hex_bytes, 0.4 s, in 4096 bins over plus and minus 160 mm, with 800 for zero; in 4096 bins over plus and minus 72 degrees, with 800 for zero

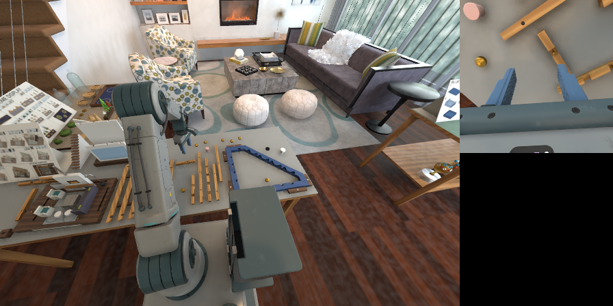R -248 640 603, 0 100 0, -28 0 -96, 56. Base. Head -97 49. Camera 741, 0 75 66, 100 0 0

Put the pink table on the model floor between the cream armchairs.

ADA4398E88018019327D5800800800800800
